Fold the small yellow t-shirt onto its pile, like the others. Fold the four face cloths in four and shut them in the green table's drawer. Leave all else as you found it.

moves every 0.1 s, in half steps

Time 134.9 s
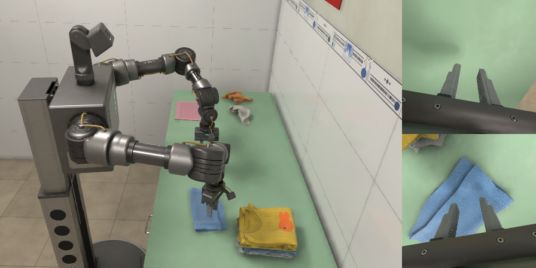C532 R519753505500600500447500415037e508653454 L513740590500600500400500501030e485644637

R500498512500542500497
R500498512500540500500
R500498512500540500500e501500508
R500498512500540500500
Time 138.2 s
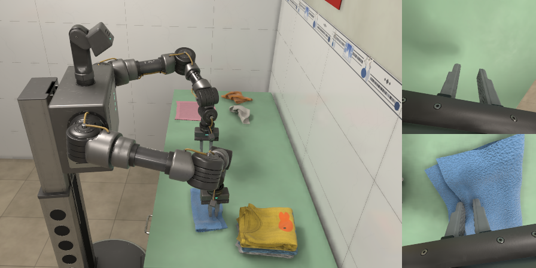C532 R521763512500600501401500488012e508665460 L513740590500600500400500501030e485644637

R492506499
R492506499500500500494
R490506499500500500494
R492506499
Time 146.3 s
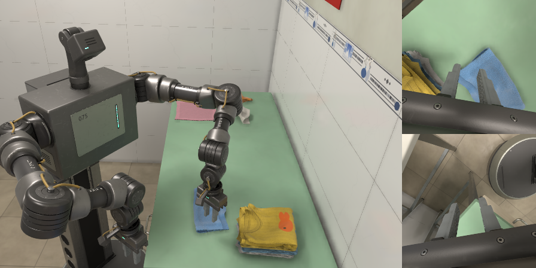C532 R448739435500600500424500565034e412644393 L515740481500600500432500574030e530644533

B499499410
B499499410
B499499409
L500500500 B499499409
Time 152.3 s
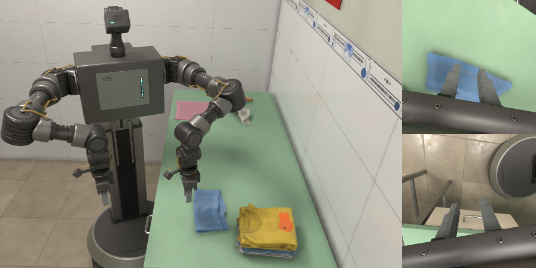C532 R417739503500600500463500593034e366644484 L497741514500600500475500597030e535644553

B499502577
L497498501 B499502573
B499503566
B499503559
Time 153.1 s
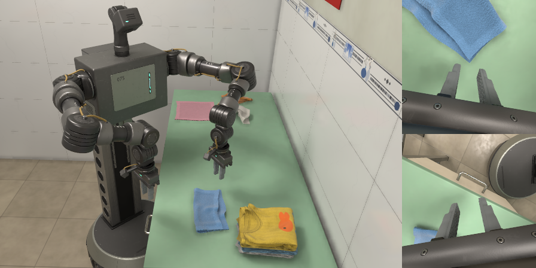C532 R455739512500600500435500576034e413645476 L528740548500600500444500583030e550644598

B500503514
R496500499 L497498497
hold
R499500499
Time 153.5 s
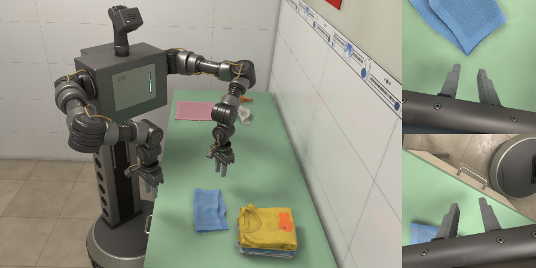C532 R458739513500600500433500574034e417645476 L529740551500600500442500582030e551644601

hold
hold
L499500501
hold
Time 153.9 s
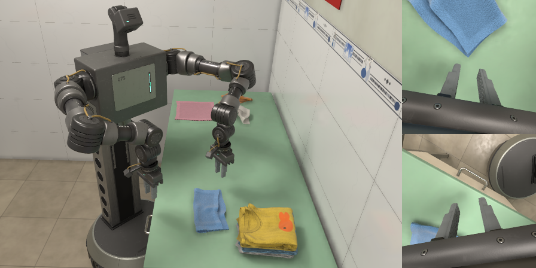C532 R457739513500600500433500574034e416644476 L529740551500600500442500582030e550644601

hold
hold
R487508502498490493500 L502496518500496500500 B500500500
R475518504495478485497 L505492538500492500500
R465524505495472479500 L509488552500490500500
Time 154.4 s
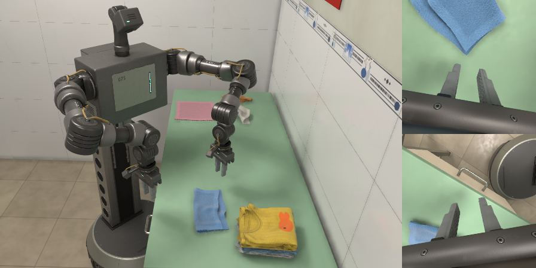C532 R455741513504600499429504570034e414646475 L529740554500600500440500580030e552643603

R465522505495472479500 L507486554500490500500
R465522505495472479500 L507488554500490500500
R465522505494470480500 L509490552500490500500
R465524505494472480500 L510490551500490500500
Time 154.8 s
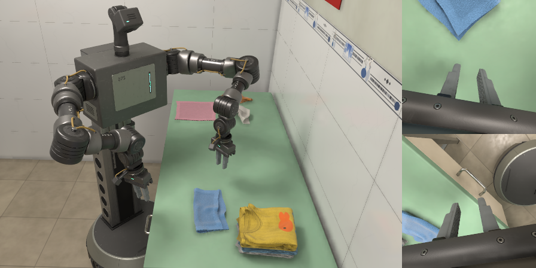C532 R449745514518598498418517555031e403652471 L531738564500600499435501576030e556642612

R465524505495472479500 L509488552501490501500
R465524505495472479500 L509488552501490501500
R468526505495470479497 L507488554500490500500
R480538503491472478497 L505490559500492500500
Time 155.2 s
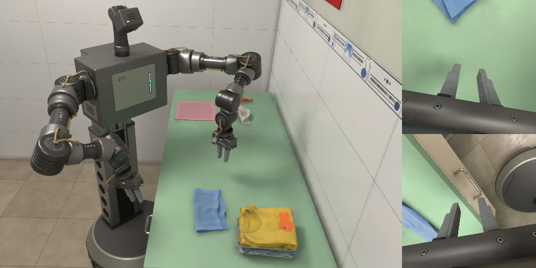C532 R442750515532595499412530538031e386661468 L532735573500600500430500572030e560641621

R497552503489474476500 L502492568500492500500
R506562503488476475500e404584520 L501494572
R509564503488478475500e403582527 L502494574501494499500
R508564500487478476500e408582534 L501494572503494500500
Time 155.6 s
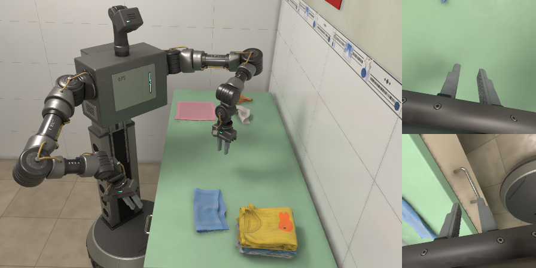C532 R442760516546589499413545521028e369676471 L533734586500600499428501569030e563640633

R510564501487476476500e416580539 L499494574501492501500
R510562501487476474500e429570540 L499494571500492500500
R510560501488478475500 L501494569500494500500
R506540500491486483500 L500496547
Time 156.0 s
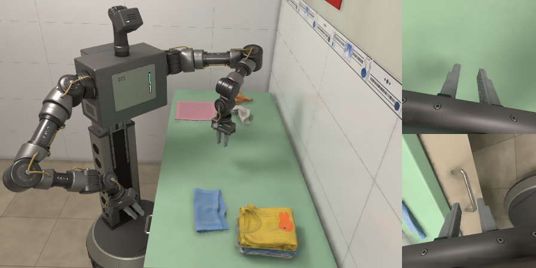C532 R444772516558581499419558504028e356690478 L533733600500600500424501565030e565640645

R504518501495494490500
hold
R503500500 L501500499
hold
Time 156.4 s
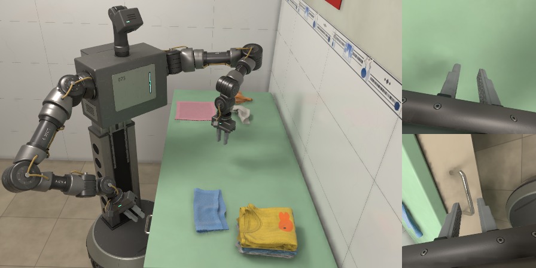C532 R444775516562579499421562501028e354692480 L533733603500600500424500565030e565640648

hold
hold
hold
L499500501
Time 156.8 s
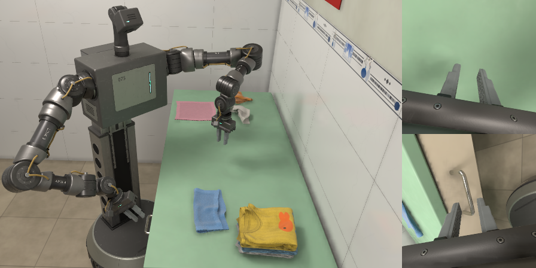C532 R444775516562579499421562501028e354692480 L533733603500600500424500565030e565640648

hold
hold
hold
hold
R508512500
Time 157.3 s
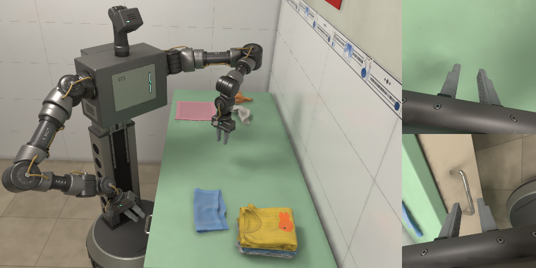C532 R444775516562579499421562501028e354692480 L533733603500600500424500565030e565640648

R520522499
R527530501
R528530499
R523528499
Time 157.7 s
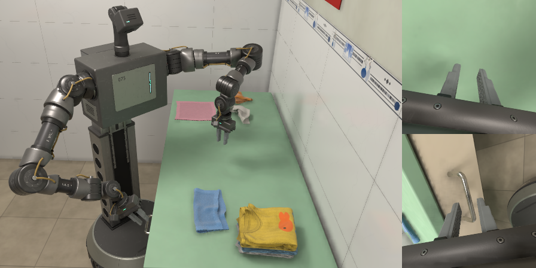C532 R448780516562579500421562501028e359696480 L533733603500600500424500565030e565640648

R520524499
R517522500
R516520501
R510512501
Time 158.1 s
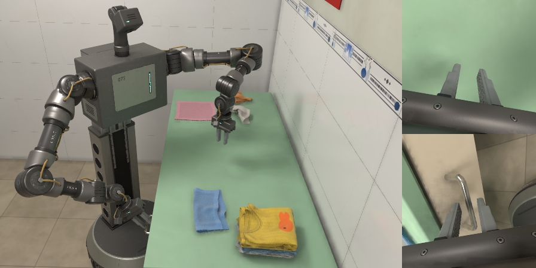C532 R452784516562579499421562501028e362699482 L533733603500600500424500565030e565640648

hold
hold
R500500500500500500490
hold
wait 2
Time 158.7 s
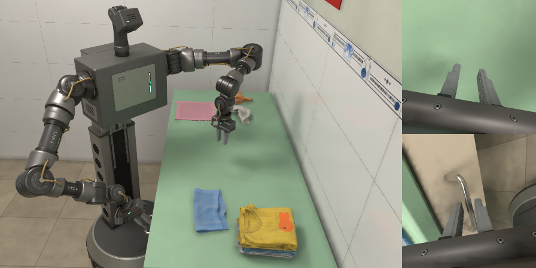C532 R453785516562579499421562501018e363699482 L533733603500600500424500565030e565640648

hold
hold
R500500500500500500491
hold
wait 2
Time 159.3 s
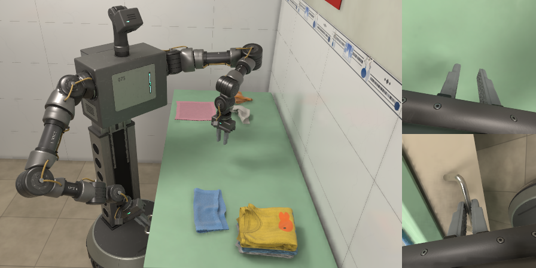C532 R453785516562579499421562501010e363699482 L533733603500600500424500565030e565640648

R500498500500500500495
R500498500500500500495
R500498500500500500495
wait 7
R501498499
hold
hold
R494498497
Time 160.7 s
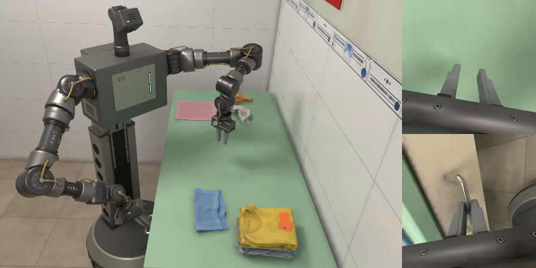C532 R453785516561579499421561500010e363699482 L533733603500600500424500565030e565640648

R489498497
R482498499
R474498498 L500498500
R470498499
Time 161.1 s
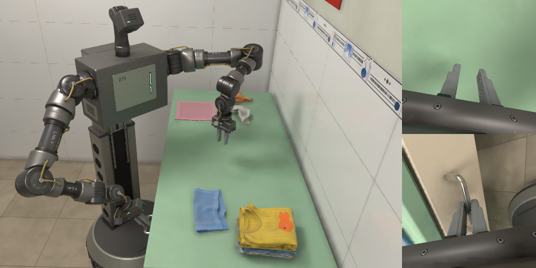C532 R452785516562579500421562500010e362699482 L533733603500600500424500565030e565640648

R469498498
R460498498
R448498497
R438498499
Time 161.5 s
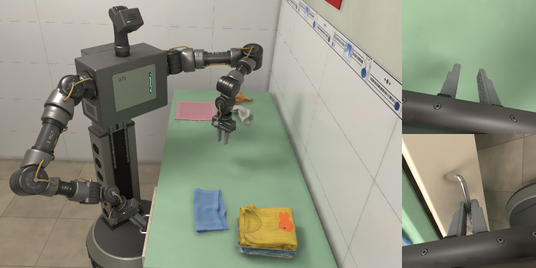C532 R446785516562578500422562500010e356698482 L533733603500600500424500565030e565640648

R435498499
R436498498
R435498499e453476503
R436498498
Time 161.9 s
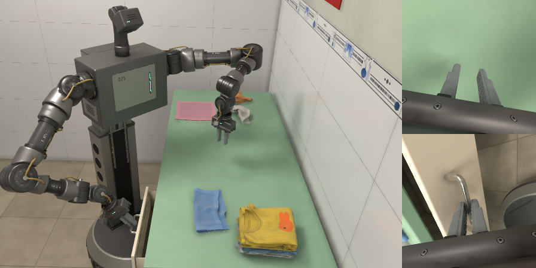C532 R436785516562578500422562500010e348696484 L533733603500600500424500565030e565640648

R436498498
R436498498
R435498499
R436498498
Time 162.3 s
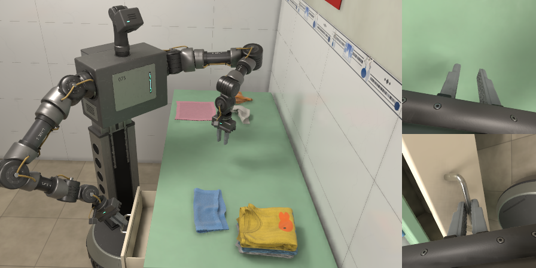C532 R427785516562578500422562500010e340693485 L533733603500600500424500565030e565640648

R436498498
R436498498
R436498498
R435498499
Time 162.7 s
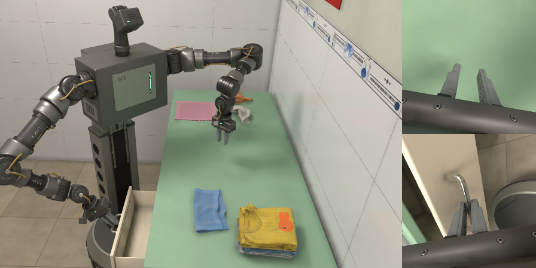C532 R416785516562578500422562500010e333689487 L533733603500600500424500565030e565640648

R436498498
R435498499
R439498497
R455498498
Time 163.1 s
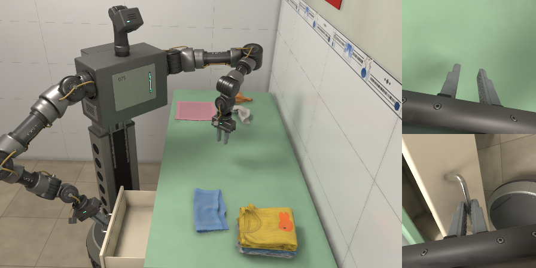C532 R406785516562578500422562500010e327686489 L533733603500600500424500565030e565640648

R473498497
R486498498
hold
hold
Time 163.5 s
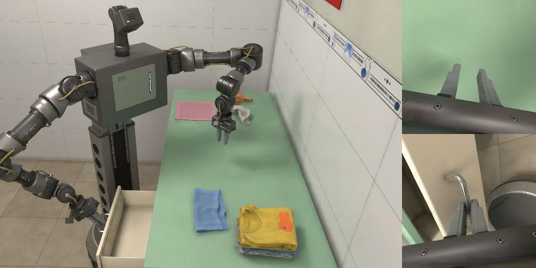C532 R404785516562578500422562500010e326685489 L533733603500600500424500565030e565640648

R484498496
R480498498
R476498496
R477498498
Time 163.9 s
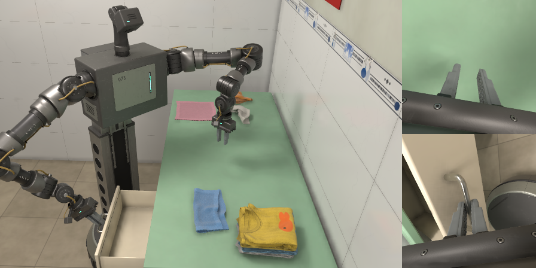C532 R402785516562578500422562500010e325684490 L533733603500600500424500565030e565640648

R480498498
hold
hold
hold
R477498498
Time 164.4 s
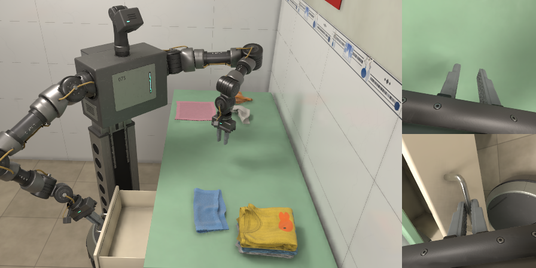C532 R402785516562578500422562500010e324684490 L533733603500600500424500565030e565640648

R465498497
R456498497
R456498497
R458498498
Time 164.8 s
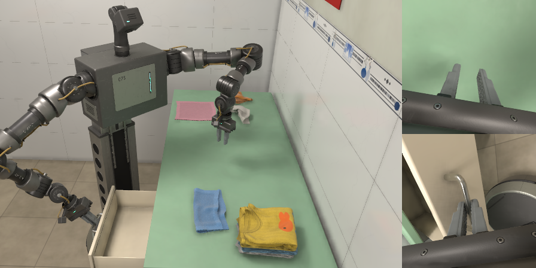C532 R397785516562578500422562500010e322682491 L533733603500600500424500565030e565640648

R456498497
R456498497
R456498497
R456498497
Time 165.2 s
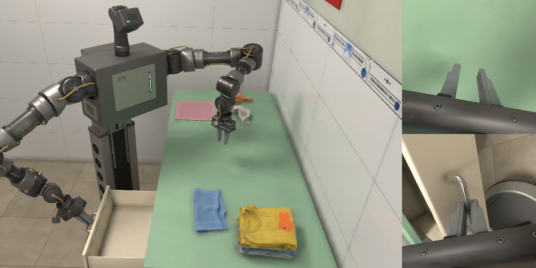C532 R390785516562578500422562500010e319680492 L533733603500600500424500565030e565640648

R456498497
R467498497
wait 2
R489498497
hold
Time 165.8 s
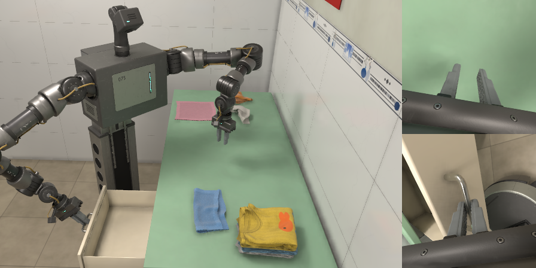C532 R387785516562578500422562500010e317678493 L533733603500600500424500565030e565640648

R490498496500502503510
R493498496500502503504
R496498496500502503518
R498498496
R504500501
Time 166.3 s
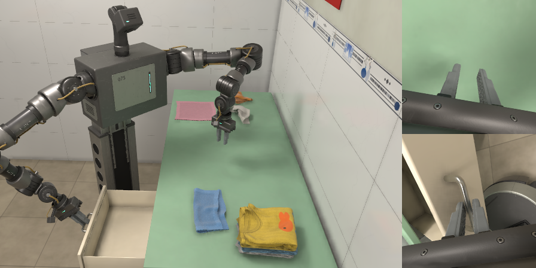C532 R386784516562579499421562500014e317678493 L533732603500600500424500565030e565640648

R504500501500500500500
R494490503
R480474501
R467462500
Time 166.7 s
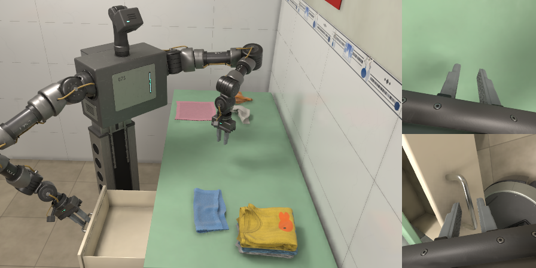C532 R385783516561579499421561500028e316676493 L533733603500600500424500565030e565640648

R463456501
R470464502
R484478502
L500500500
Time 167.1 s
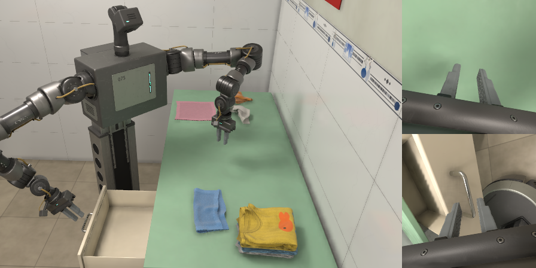C532 R380776516561579499421561500028e312668494 L533733603500600500424500565030e565640648

hold
hold
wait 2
R500502500
hold
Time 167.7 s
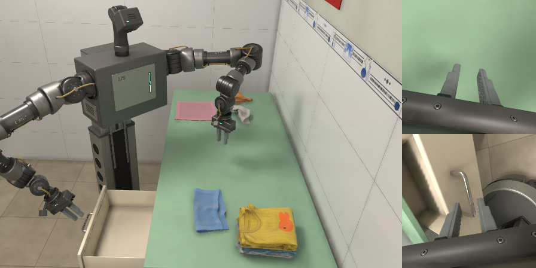C532 R380776516562579499421562500028e312668494 L533733603500600500424500565030e565640648

hold
hold
R505480486499498507504 L506492467496496496495
R513458468496494513508 L512484435493492493490e494480451
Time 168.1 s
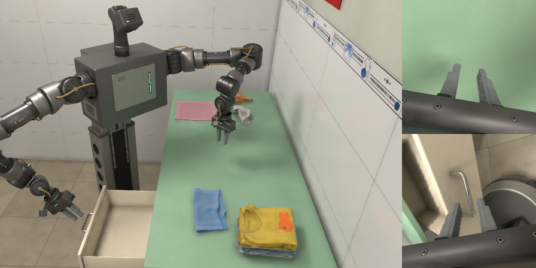C532 R380775516561580500420561500028e312667494 L533732602501600499424501565030e565640647

R519444454495492517500 L517478412490490490500
R519444454496492518512 L517478409490492490486
R517444456496492518500 L517476412490492490500
R520446458495492517504 L516478413488492492500
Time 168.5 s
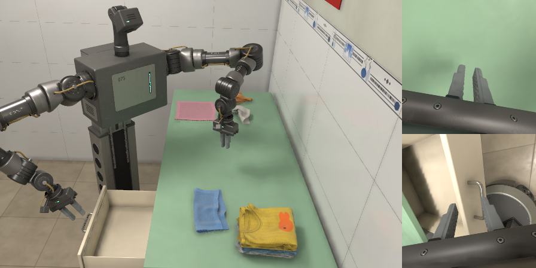C532 R383765507551586500414551494040e309656495 L536728585507600493420509560015e563636635

R537460464493484516500 L517486417488490492500
R557476469492476517504 L518494420490492493496
R573486472491470519500 L519500419491492495500
R576488472489470520504 L519500419493494496500e483498445
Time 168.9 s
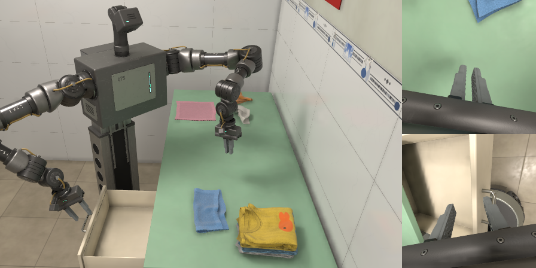C532 R393759501541591501411541480048e313659491 L539726569512599488418517554011e561636626

R574488474489470520500e589544438 L519500422494494495500
R571486474489470520504 L518498423493494493497
R573486472489470520500 L516500422491492495500
R571488474491470521504 L518500420491492495500
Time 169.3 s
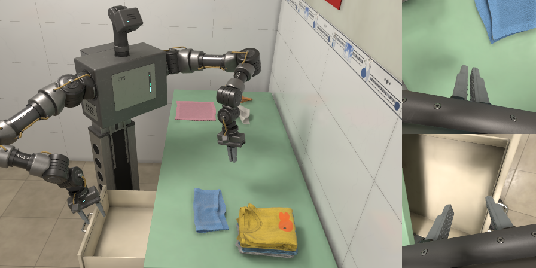C532 R407756496529596502413528460056e331666480 L543726554516597484416522550006e557636615

R573488472489470520500 L519500422491492495500
R574486477491468519500 L519500422491494495500
R582486492492466517500 L519498422491492495500
R591486509495464514504e641492468 L518498423491492495503
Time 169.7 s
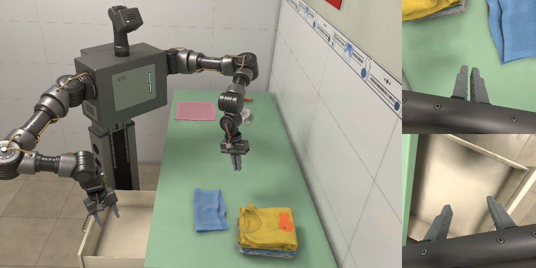C532 R419754491519598501419516444060e354669471 L546726541519596481415526545006e553637606

R594488520496464513500e644474473 L518500423491492495503
R595488521496464510503e642462483 L519500424490492496503
R595486521496464510500e643458495 L519500424490492496503
R593486521496464510500e636458505 L518498426489492495491
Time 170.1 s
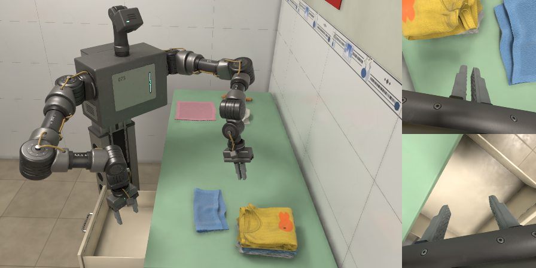C532 R439751495510599501435508424067e381663468 L550726525523594476413531538009e547640597

R594486523497462511500e636464516 L515498423490494493500
R594486523497462511505e631460525 L518500423491492495500
R595486521497464509500e624458532 L518500423491492495500
R590486519497466509500e616468538 L516500427490492496500
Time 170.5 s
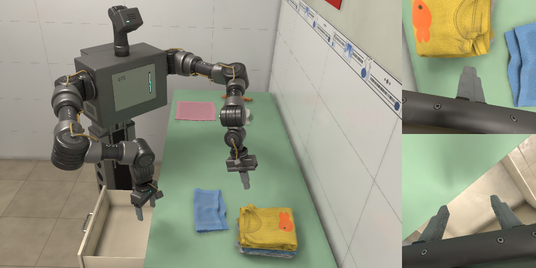C532 R457749499503600501456502410072e406656472 L553726510528592472412536532000e540643587

R561490514497476506500 L511498453493496496500
hold
L500498497
L497498500
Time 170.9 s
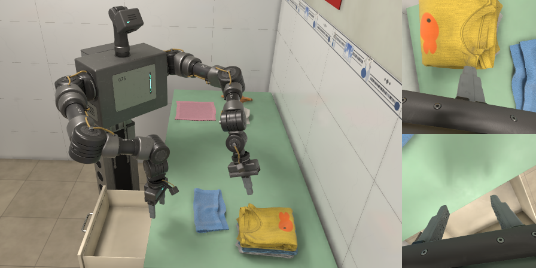C532 R465748501500600500466500406072e416654476 L555726504530591470412538529000e536644583

hold
hold
hold
L501502501
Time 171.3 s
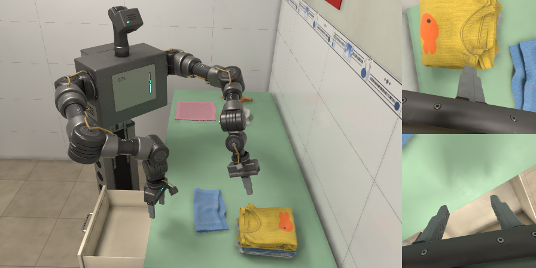C532 R465748501500600500465500406072e416654476 L555726504530591470412538529000e536644583

R500500500
hold
hold
hold
